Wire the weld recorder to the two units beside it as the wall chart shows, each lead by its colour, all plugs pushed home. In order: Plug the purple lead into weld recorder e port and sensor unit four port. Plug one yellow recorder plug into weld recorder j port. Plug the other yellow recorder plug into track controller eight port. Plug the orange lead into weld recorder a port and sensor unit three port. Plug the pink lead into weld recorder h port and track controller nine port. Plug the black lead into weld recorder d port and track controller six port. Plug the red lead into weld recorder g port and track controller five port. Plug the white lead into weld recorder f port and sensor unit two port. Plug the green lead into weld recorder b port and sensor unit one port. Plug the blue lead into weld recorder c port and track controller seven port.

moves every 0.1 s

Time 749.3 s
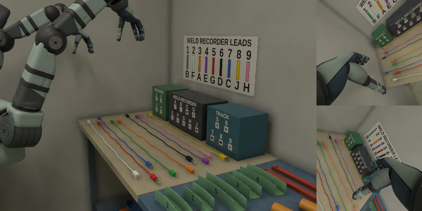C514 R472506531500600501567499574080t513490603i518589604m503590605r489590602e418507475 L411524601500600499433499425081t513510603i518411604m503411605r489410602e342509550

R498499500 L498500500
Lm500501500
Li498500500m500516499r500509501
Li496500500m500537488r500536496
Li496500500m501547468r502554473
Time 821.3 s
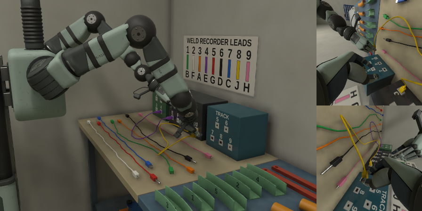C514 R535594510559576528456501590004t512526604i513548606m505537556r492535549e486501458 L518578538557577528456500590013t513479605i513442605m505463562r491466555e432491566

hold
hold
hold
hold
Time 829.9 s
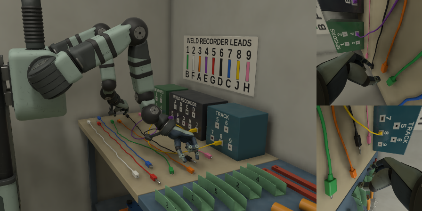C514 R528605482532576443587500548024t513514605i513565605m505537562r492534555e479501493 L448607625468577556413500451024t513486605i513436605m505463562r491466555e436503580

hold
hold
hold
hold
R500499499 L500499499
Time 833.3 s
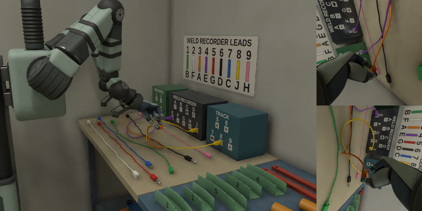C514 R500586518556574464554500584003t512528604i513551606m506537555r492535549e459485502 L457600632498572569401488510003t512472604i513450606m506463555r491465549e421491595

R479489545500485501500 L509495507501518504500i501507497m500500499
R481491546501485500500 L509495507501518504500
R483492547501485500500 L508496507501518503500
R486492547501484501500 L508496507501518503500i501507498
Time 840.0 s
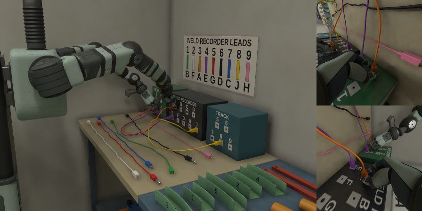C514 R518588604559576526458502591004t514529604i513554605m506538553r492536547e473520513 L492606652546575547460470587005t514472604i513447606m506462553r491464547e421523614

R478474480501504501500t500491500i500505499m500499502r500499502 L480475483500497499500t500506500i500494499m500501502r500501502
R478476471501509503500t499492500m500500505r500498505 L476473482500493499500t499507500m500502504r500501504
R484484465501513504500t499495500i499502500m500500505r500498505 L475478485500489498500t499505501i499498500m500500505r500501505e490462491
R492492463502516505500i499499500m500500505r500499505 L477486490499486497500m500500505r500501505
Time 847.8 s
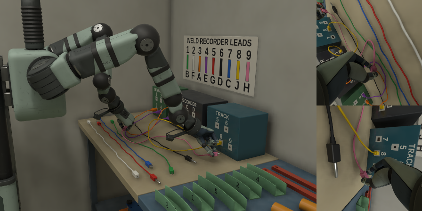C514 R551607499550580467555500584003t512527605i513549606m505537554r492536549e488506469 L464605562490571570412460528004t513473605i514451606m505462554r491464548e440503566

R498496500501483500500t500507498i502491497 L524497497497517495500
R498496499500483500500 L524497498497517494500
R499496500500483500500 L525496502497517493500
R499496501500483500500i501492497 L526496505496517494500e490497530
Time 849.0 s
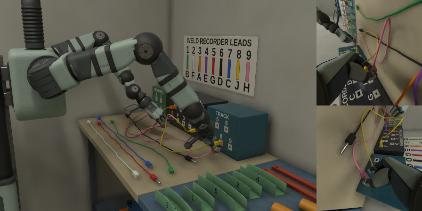C514 R552605502559580511481501598003t511527605i514549606m505537554r492536549e491513458 L507604567553577536448495586003t512472605i514451606m506462553r491464547e431512599

R507500505500484500500 L539506506496508497500t502484495e510529498
R513500508500485500500 L534506508498504498500e512526492
R516500510500487500500 L528506510499502499500e511523491
R516501509500491500500t501509498i501491497 L522504510e509520492
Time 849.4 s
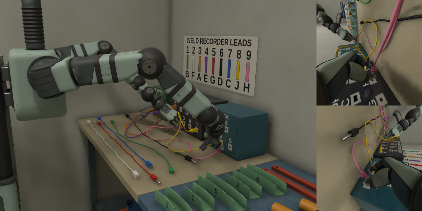C514 R557606505555581522462501592003t511527605i514549606m505537554r492536549e493525458 L522606570557577529455500590003t512473605i515452606m506462553r491464547e435522597

R510500505500496499500t501511497i502490496r500500499 L512502506
R502499502500499499500t501513497i502488496m500500499 Lt502488497i501512496
Rt501511497i501490496 L498498500t501492498i500509497
Rt502508498i500493498 Lm500500501r500500501
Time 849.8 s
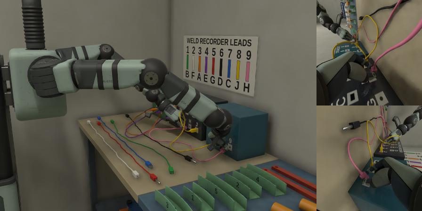C514 R561606507554580526456501590003t510527605i515548605m505537554r492536548e494530459 L527608572557577528456500590003t512473605i514452606m506462553r491464547e436525596

Lt502491498
Rm500500501r500500501 Lm500500502
R498499501 L498500501
R496498503 L498500502
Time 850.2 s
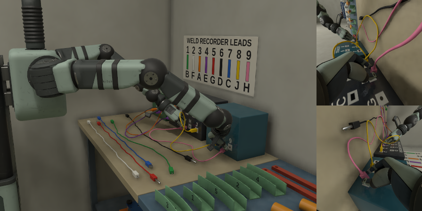C514 R561606507554580526456501590003t510527605i514549606m505537554r492536548e494530459 L527608572557577528456500590004t512474605i513452606m506462554r491464548e436525596

hold
hold
hold
hold
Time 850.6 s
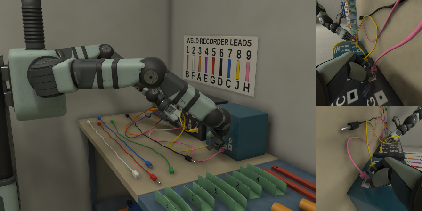C514 R560606508554580526456501590003t510527605i514549606m505537554r492536549e494529459 L527608572557577528456500590004t512474605i513452606m506462555r491464548e436525596

R499498500498501503500 L499499500500499500500
R499498501497503507500 L500499500500498500500
R499497502496505510500 L500498499500497500500
R500497502494506511500 L500498499500497500500
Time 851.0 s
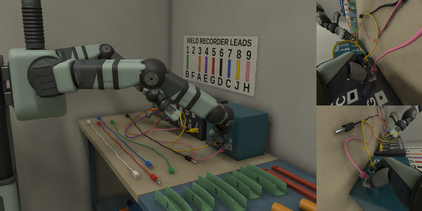C514 R561606508545587519461501592003t510527605i514549606m505537554r492536549e494530460 L527607572556577530453500588004t512474605i513452606m506462555r491464548e437525595

R501497502493506512500 L501498499500497500500
R501498502494505512500 L501498500
R501498501495505510500 L501499500500498500500
R499498501496504508500 L501499500500497499500
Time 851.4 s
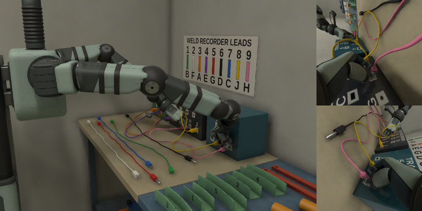C514 R562606508531595508468503595003t510527605i514549606m505537554r492536549e494536464 L529607572555577532450500586004t512474605i513452606m506462555r491464548e437525594

R499497501498502504500 L501499500
R499498501 L501499501
R500499502 L501498502
R501499503 L502499502
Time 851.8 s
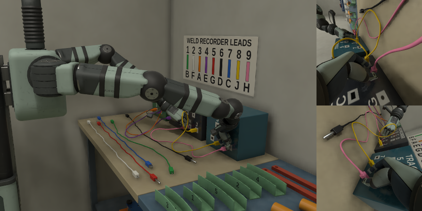C514 R563606509529596507469503595003t510527605i514549606m505537554r492536548e494540465 L530607572555577533449500586004t512474605i513452606m506462555r491464548e438525594

R501498502 L502499503
R501498502500500498500t502509498i501490497 L502499503
R501498503501500493500t503510497i502489496m500500499r500500499 Lt501490497i502510497r500501501
R499498503504500488500t503512496i502488495 L501500503t501488496i502512496m500500499
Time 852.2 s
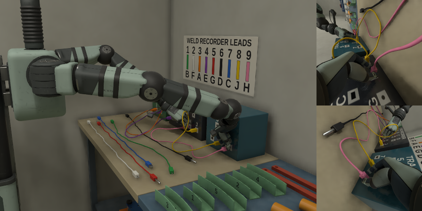C514 R564606509535593508468504595003t511527605i514548606m505537554r492536548e494541465 L530607572555577533449500586004t513474605i514452606m506462555r491465548e438526593

R497498502505500486500t503514496i502487495 L501500503500500500500t501487496i502513496r500500499
R497499501505500486500t502516495i501487495m500501499 L500499503t501485496i502514495
R497499500505500485500t502517495i502486495 Lt501484495i502516494m500500499
R497498500505500486500i502486494 Lt501482494i503517493
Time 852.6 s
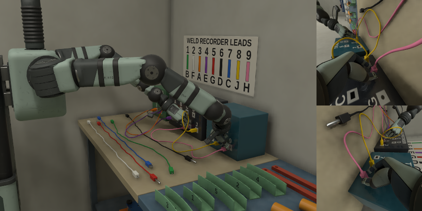C514 R563606509554583515469503595003t511527605i515548606m505538553r492536547e494528465 L530607573555577532449500586003t512473605i513452606m506462553r491464547e438526593

R498497500503500491500
Rt501513496i500487495r500501499 Lt502482494
Rt502515495i501486494
Rt502516495
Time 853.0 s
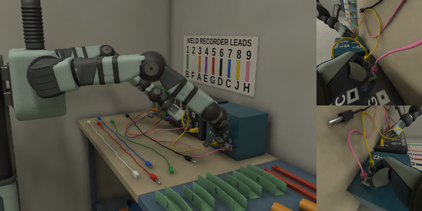C514 R563606509558580516469503595003t511527605i514548605m505538553r492536547e493526465 L530607573555577532449500586003t512473605i514453606m506462553r491464547e438526593

hold
Rt502520493i502482492r500499501 Lt502478492i503521491
R502498501t504532484i505471483m500499501 L502499504t504466483i506532481m500500501r500500501
R504499501t507540476i506464474 L504498505t506458475i508539471
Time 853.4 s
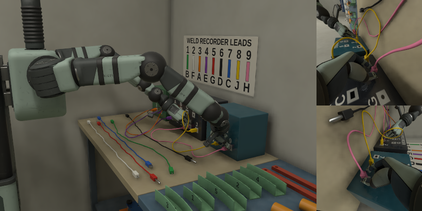C514 R564605509558580516469503595001t510528604i517547605m505538553r492536547e494526465 L531607573555577532449500586002t512473605i514453606m506462554r491464547e438526593

R503499502t507540475 L504498506t506458474m499500500
R504498503i506463473m500500499 L504499507i509539471m500500499r500500499
R506498504t510539476 L505499508
R507497504i507463473r500501499 L506499508i509541470
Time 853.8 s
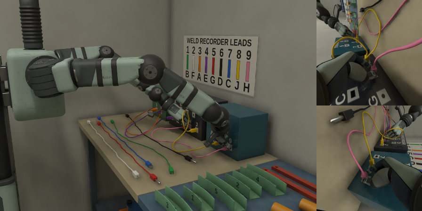C514 R564606509557581516469503595001t508529604i515547605m505537553r492536547e494528464 L531607573555577532450500586001t512471604i514452606m505462553r491464547e438527593

R508497504 L506499509
R509498504 L506499510
R509498504 L506500510
R509499504
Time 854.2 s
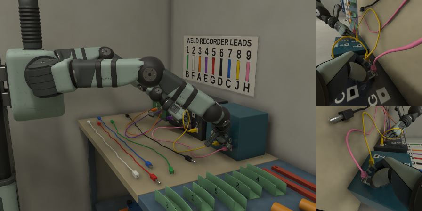C514 R564606509557581516468503595001t509529604i515547605m505537553r492537546e494530464 L532607574555577532450500586000t511469604i514450607m506462553r491464547e438529592

R509499505 L505500507
R508498505 L506499505
L506499505
hold
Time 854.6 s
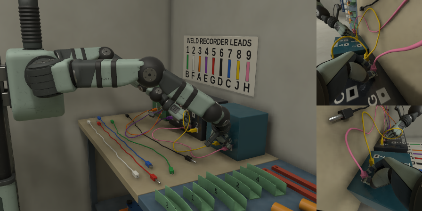C514 R565606509557581516469503595001t510529604i515547605m505537553r492537546e494530465 L532607574555577532449500586000t511469604i514450607m506462553r491464547e439529592

hold
R507499506
hold
R506499507
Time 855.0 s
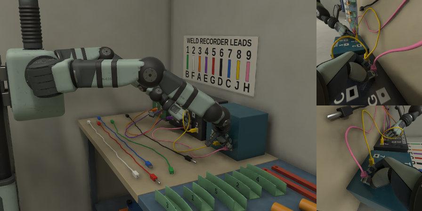C514 R565606510557581516469503595001t510529604i515547605m505537553r492537546e494530465 L532607574555577532449500586000t512469604i514450607m506462553r491464547e439529592

R503499506
R503499506
R503499506
hold
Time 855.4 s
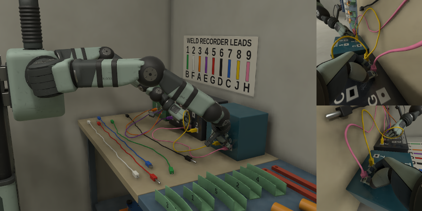C514 R565606510557580515469504595001t510529604i515547605m505537553r492537546e494530465 L532607574555577532449500586000t512469604i514450607m506462553r491464547e439529592

R504499504
hold
hold
R502499503t505532484i505470482 L504499504t507462477i508541472
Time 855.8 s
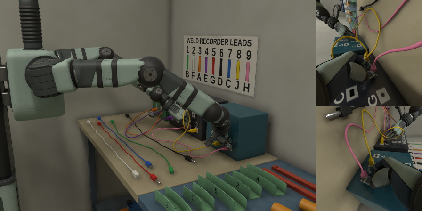C514 R565606510557580516469504595001t511529604i515547605m505537553r492537546e494530465 L532607574555577532449500586000t512469604i514450607m506462553r491464547e439529592

R501499502t501512497i501489496 L502499503500500500500t505471486i506533481m500500502r500500502
R500499502500500500500t500499500i500501500 L500500502t502492497i501512495m500500504r500502505
R498498501 L498498501t501507500i499494498m500502507r500501506
R493492499i500501500 L492490498t502509500i499491499m500501507
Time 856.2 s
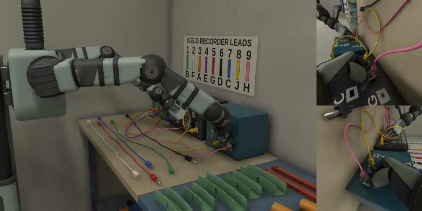C514 R565605510557580516469504595005t510526605i515550606m505537553r492537546e494528465 L532607574554578532449500586005t512473604i513448605m506464558r491466552e438527593

R486484497t500500499 L484479494500499500500t502509501i499491499r500500504
R478476495500502500500t500498499i500502499 L473468495500496500500t500505501e487468512
R472475493500505500500t501494500i499506500m500499502r500499502 L467463499500493499500t500501500i500499500m500500501
R470480493500509499500i499507500m500500505r500499504 L464462507500489500500
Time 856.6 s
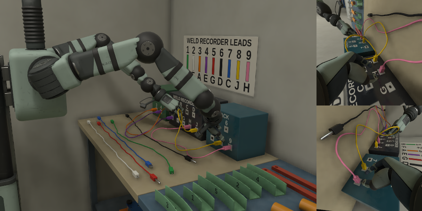C514 R556596508559580513475503597009t511523604i514553605m505537554r492536547e491512465 L520593573552577536443500582014t513479604i513441605m506464562r491466555e432513598

R471486493499512499500t502497500i499505500m500500506r500499504 L465465515500486500500t500499500
R476492495499514500500t501499500i499503500m500500505r500499505 L467473524500483500500i500501500
R482496498500515500500t501500500i499501500m500501503r500499504 L468482531500481501500
R487498500500515499500m500500502r500499504 L470489536500481501500
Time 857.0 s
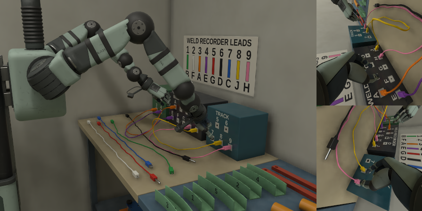C514 R547593505561579500496503600014t512521604i513557605m505537559r492535553e485498467 L506583584541578548424500565013t513479605i513442605m506464562r491466555e421499602

R489498502500515499500m500500502 L472494538500481500500e483492511
R490498503500515499500m500500502 L474497539501481500500e486496511
R491498503500514499500 L475499540501481500500e488497509
R493499503500515499500m500500501 L475499540500481500500e489497507
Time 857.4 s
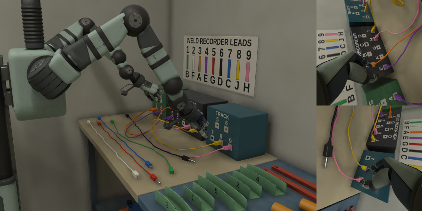C514 R544593506561578486518503598013t512521604i513557605m505537561r492534555e481493472 L494582602525577558408500540013t513479605i513442605m506464562r491466555e414496607

R493499504500515499500m500500501 L475500539500481500500e490498506
R493499504500515499500 L475500540501481500500e491499506
R493500503499515499500m500500501 L476499540501481500500e492500506
R494500503499515499500 L476499540500480500500e493501505
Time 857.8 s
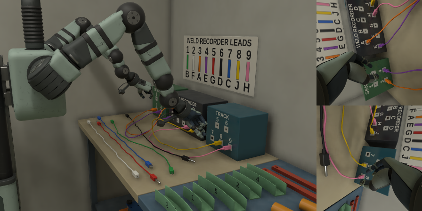C514 R541593507557577472540503591013t512521604i513557605m505537562r492534555e477491480 L483582620508577563401500512013t513479605i513442605m506464562r491466555e408495610

R494500503500515499500 L475499540500480500500e494502505
R494499503500515499500 L475499540500481500500
R494499503500515499500 L475500540501481501500
R493500503500515499500 L475503539501481501500
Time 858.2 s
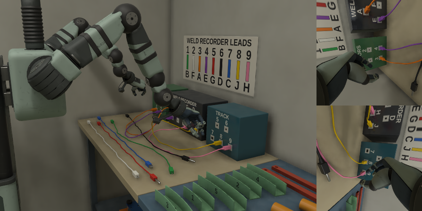C514 R539592508551577461560501580013t512521604i513557605m505537562r492534555e474491489 L472582638488577563402499483013t513479605i513442605m506464562r491466555e405495613

R493501502500515499500 L475508537500482500500
R492505501500515499500 L475520529500485500500
R489509499500515499500 L476530520501488500500
R485517497500514499500 L479536512501492500500e509525509
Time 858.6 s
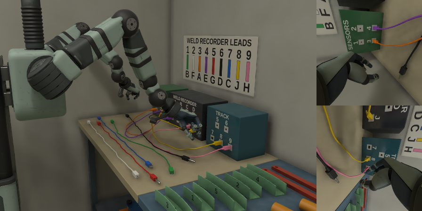C514 R534595508542576450576500565013t512521604i513557605m505537562r492534555e472494498 L461593650475577559407499462013t513479605i513442605m506464562r491466555e406500616

R482523495500512499500 L482538506500494500500e509527509
R483522494500508499500 L485534503500496500500
R487518494500505499500 L488528501500497500500
R493510495500503500500 L493515499
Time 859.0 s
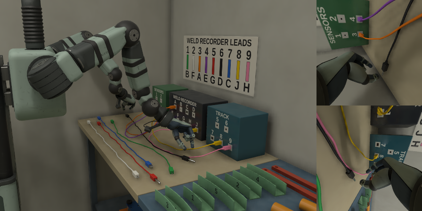C514 R528604506537576446583499556013t512521604i513557605m505537562r492534555e472503506 L455607651471577557410499457013t513479605i513442605m506464562r491466555e409510619

L497504498
R499500498
hold
hold
hold
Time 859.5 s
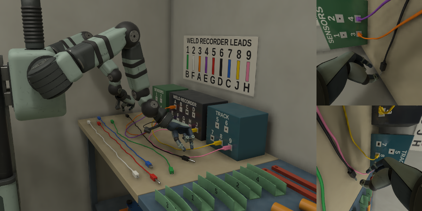C514 R528605506537576446583500556013t512521604i513557605m505537562r492534555e472504506 L455607651472577557410499457013t513479605i513442605m506464562r491466555e409511619

R500500498 L500498499
R501500497 L500497498
hold
hold
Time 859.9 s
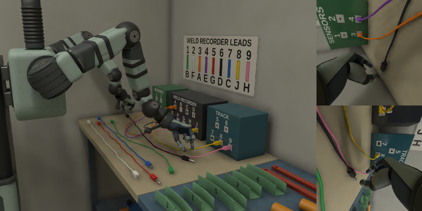C514 R528605506537576446583500556013t512521604i513557605m505537562r492534555e472504506 L455607651472577557410499457013t513479605i513442605m506464562r491466555e409511619

hold
R498500499501497499500 L500503499501500500500
R496502498502493497500 L501507499
R495503497504490496500 L501509499
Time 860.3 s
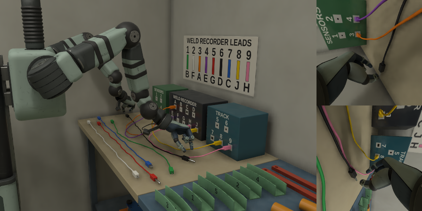C514 R528606506542576450579496561013t512521604i513557605m505537562r492534555e472504506 L455609651472577558410499457013t513479605i513442605m506464562r491466555e410512619

R495504496505487496500 L501509499501499499500
R494504496505486495500 L500509499
R494505496504486495500 L500508499
R494507497504488495500 L499507499
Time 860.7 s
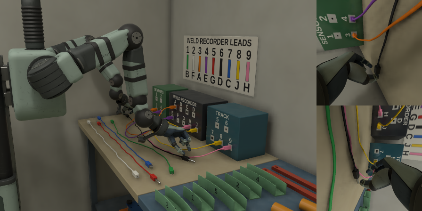C514 R526608505557575465564487576013t512521604i513557605m505537562r492534555e475505504 L455613651471576558410500456013t513479605i513442605m506464562r491466555e413515618

R495510497504491496500 L499507499
R497514498502495498500 L500507499
R498516499 L500506499
R499510499 L499504499
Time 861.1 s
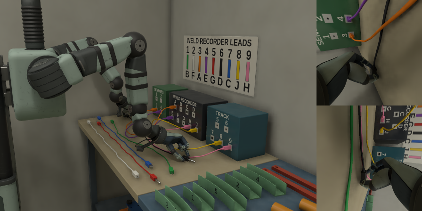C514 R525614505561574471558483579013t512521604i513557605m505537562r492534555e478512504 L456616651472576558410500456013t512479605i513442605m506464562r491466555e414518618

hold
hold
Rt501502500i500497500 L499501499t501497500i500502500
Rt501504500i500495500 Lt501495500i500504500
